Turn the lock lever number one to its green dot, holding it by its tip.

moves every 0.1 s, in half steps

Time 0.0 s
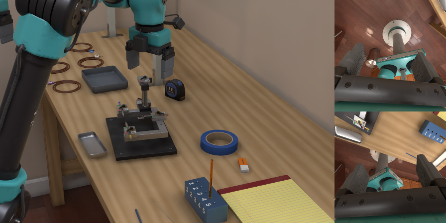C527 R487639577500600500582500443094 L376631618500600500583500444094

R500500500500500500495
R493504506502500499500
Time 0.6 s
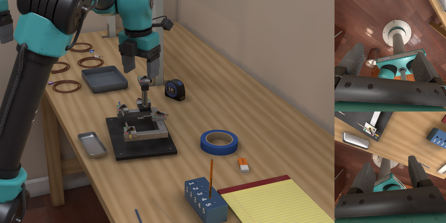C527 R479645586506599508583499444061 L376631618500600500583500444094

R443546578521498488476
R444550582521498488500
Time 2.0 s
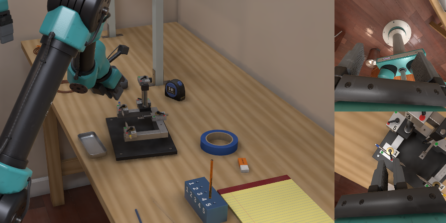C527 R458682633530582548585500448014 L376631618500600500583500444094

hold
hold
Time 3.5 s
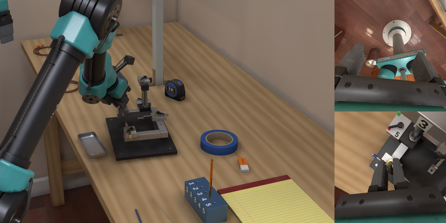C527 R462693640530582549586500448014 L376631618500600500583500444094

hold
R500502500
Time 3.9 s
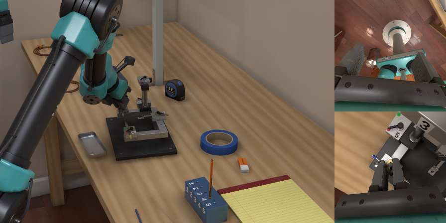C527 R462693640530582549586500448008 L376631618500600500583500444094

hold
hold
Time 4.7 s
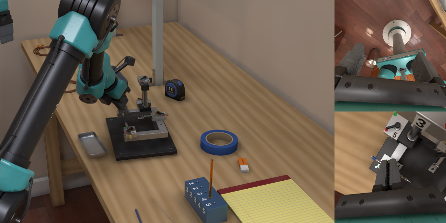C527 R462693640534582546580500441004 L376631618500600500583500444094

R496500501500538500500
R496500501500538500500
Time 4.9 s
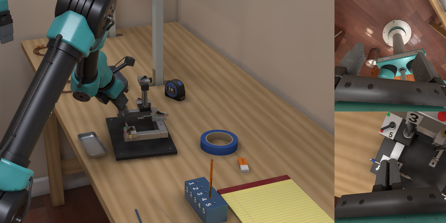C527 R462693640539582542574499432004 L376631618500600500583500444094

R496500501501538502500
R498500501502540501500
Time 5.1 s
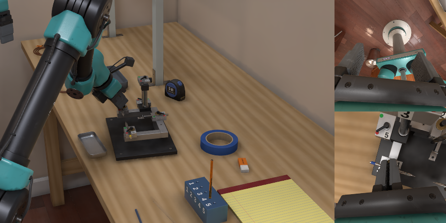C527 R462693640546582534560499420004 L376631618500600500583500444094

R498500501502542501500
R497500503500542500500
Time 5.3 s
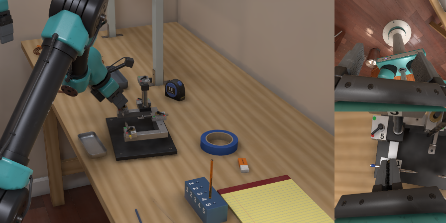C527 R462693640551582527547500412004 L376631618500600500583500444094

R499500502500540500500
R499500502501540502500
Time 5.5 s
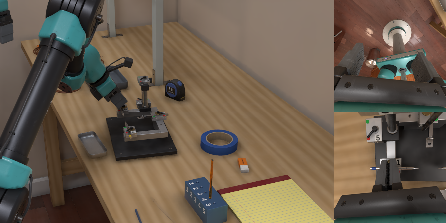C527 R462693640554582518533499406004 L376631618500600500583500444094

R499500502501540502500
R499500502500540500500
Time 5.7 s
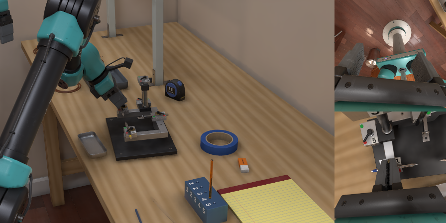C527 R462693641556582510518499402004 L376631618500600500583500444094

R499500502502538499500
R499500502502538499500
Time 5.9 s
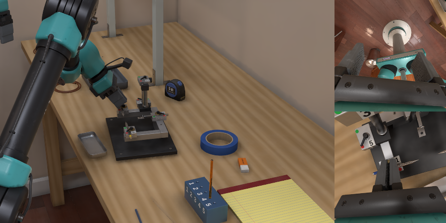C527 R462693641557582502503500400004 L376631618500600500583500444094

R499500502500540500500
R499500502500540500500
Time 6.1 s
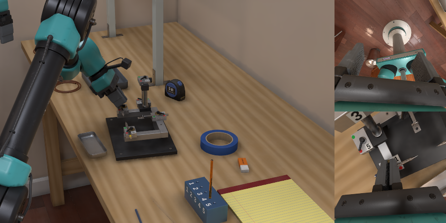C527 R462693641557582495492500400004 L376631618500600500583500444094

R499500502502540499500
R499500502502540499500
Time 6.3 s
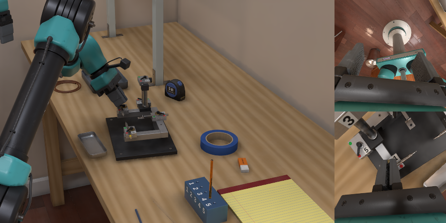C527 R462693641555582485473500404004 L376631618500600500583500444094

R501500502500538500500
R501500502501536502500
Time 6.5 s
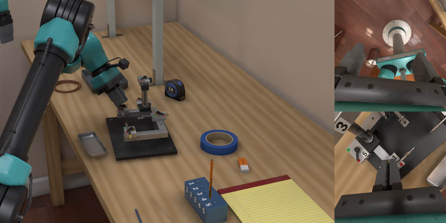C527 R462693641552582477459500409004 L376631618500600500583500444094

R501500502500530500500
R499498502500520500500
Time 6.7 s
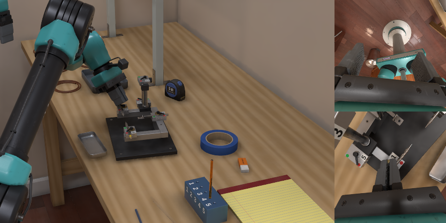C527 R462693641549582470449500414004 L376631618500600500583500444094

R498500501500510500500
hold
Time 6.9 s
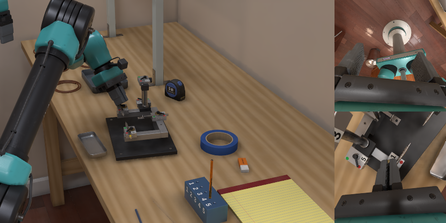C527 R462693642548582468445500417004 L376631618500600500583500444094

hold
R500500500
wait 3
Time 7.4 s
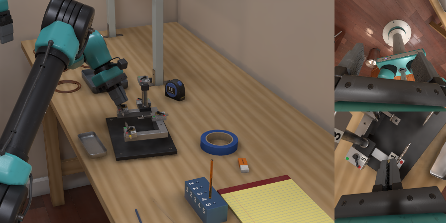C527 R462693642548582468445500417004 L376631618500600500583500444094

R500500500500500500510
hold
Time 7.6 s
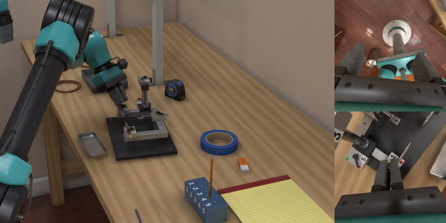C527 R462693642548582468445500417011 L376631618500600500583500444094

hold
hold
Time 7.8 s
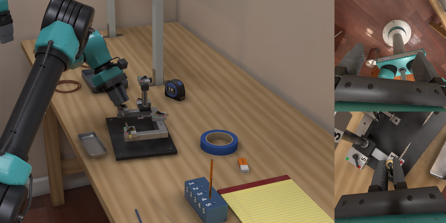C527 R462693642548582468445500417014 L376631618500600500583500444094

R498496501500500500509
R493486504
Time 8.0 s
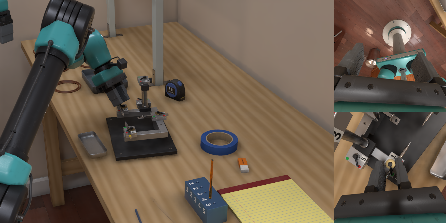C527 R462693642548582468445500417023 L376631618500600500583500444094

R486472508500500500526
R474454511
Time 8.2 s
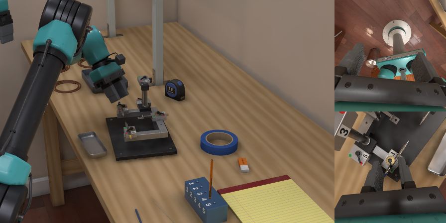C527 R460689643548582468445500417036 L376631618500600500583500444094

R465444514500500500524
R461442517
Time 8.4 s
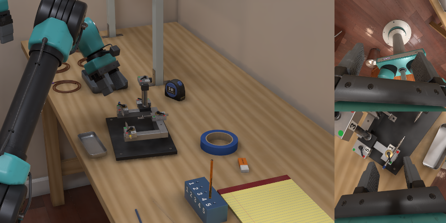C527 R456682644548582468445500417054 L376631618500600500583500444094

R468452513
R479470508
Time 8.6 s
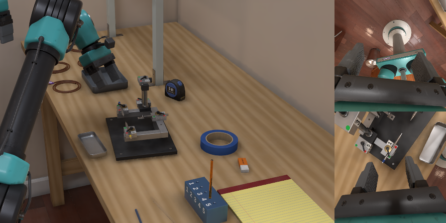C527 R452678646548582469445500417056 L376631618500600500583500444094

R490486503
hold
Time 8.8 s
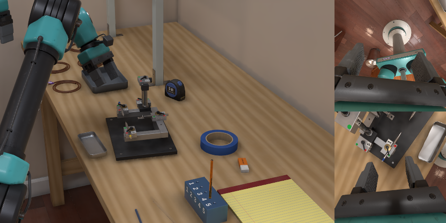C527 R452677646548582468445500417056 L376631618500600500583500444094

hold
hold
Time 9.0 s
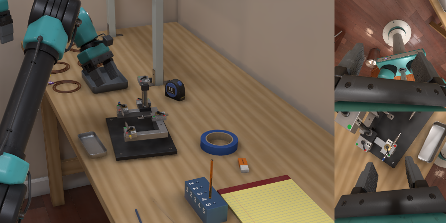C527 R452677646548582468445500417056 L376631618500600500583500444094

hold
hold
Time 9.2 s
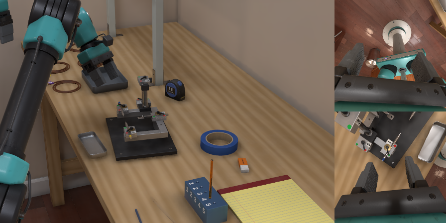C527 R452677646548582468445500417056 L376631618500600500583500444094

hold
hold
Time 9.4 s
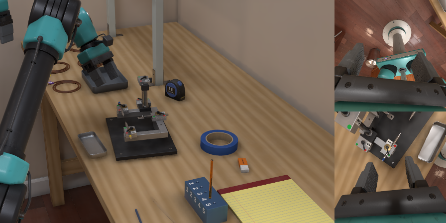C527 R452677646548582468445500417056 L376631618500600500583500444094

hold
hold
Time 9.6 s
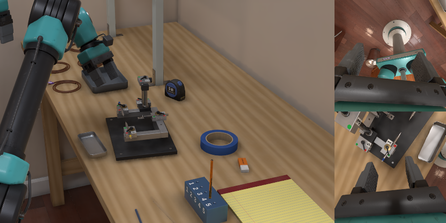C527 R452677646548582468445500417056 L376631618500600500583500444094

done
